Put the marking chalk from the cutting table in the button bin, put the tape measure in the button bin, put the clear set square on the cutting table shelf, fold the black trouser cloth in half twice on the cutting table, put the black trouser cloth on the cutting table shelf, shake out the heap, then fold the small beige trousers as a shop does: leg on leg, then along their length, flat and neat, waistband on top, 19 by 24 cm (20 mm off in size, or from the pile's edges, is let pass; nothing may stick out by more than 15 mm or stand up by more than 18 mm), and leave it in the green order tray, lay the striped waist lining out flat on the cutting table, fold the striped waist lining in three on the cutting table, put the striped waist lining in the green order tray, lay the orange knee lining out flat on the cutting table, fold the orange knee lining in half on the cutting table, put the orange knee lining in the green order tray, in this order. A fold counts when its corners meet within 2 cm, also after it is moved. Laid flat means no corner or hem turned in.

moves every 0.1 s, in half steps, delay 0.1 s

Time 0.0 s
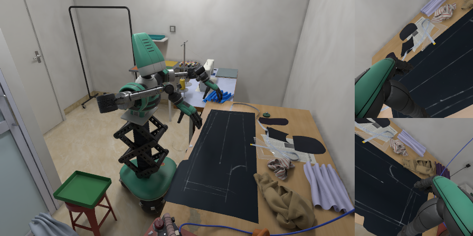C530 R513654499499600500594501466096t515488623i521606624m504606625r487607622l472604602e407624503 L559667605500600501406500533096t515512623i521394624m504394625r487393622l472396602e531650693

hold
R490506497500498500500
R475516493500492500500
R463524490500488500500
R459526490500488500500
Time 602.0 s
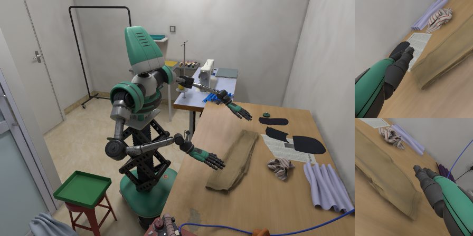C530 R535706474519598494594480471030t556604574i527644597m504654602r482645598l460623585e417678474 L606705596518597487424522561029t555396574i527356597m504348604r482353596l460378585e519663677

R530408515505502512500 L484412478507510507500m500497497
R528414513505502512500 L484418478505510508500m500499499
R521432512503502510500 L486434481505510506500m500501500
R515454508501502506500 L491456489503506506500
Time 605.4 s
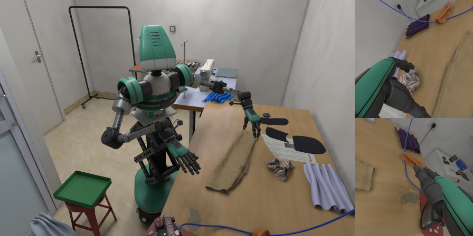C530 R500683449506600493567491427030t556604574i527644597m504654602r482645598l460623585e409673493 L606683519504599487470514594096t515513623i524395624m506393625r490459566l478461560e576657632

B511516443
B509514453
B507510465
B504507478
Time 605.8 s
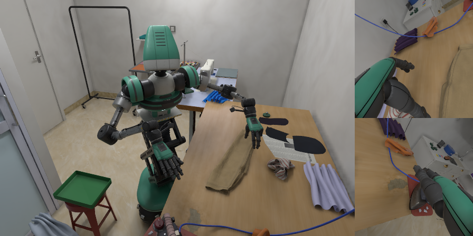C530 R484683445505600493555491417030t556604574i527644597m504654602r482645598l460623585e400673503 L600683497502599486485514598096t515513623i524395624m506393625r490459566l478461560e589657611

B502503490
hold
hold
hold
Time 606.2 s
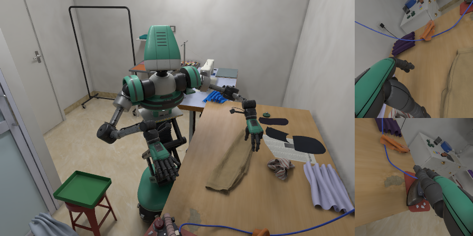C530 R482683444505600492552491415030t556604574i527644597m504654602r482645598l460623585e398673506 L599683493501599486488514598096t515513623i524395624m506393625r490459566l478461560e592657606

hold
hold
R505498508500498500500 L506500519500502500500t500492502i500507501m500506500
R512498517500494500500 L515502543498506500500t500487502i500513501m500511500
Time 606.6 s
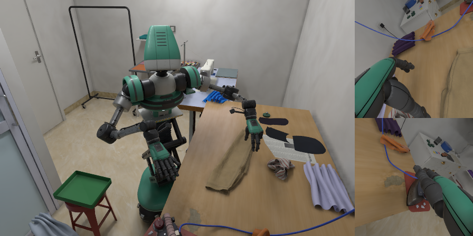C530 R482683444505600492553491415030t556604574i527644597m504654602r482645598l460623585e398673505 L598683493501599486488514598096t515513623i524395624m506393625r490459566l478461560e592657606

R519498528500490500500 L526504572498510500500t500485501i500514500m500513500
R524496538498488498500 L530506589498512500500i500511500m500513500
R526496539498488498500 L532504597498514500500i500512500m500512500
R526496539500488500500 L533506599498514500500i500513500m500512500
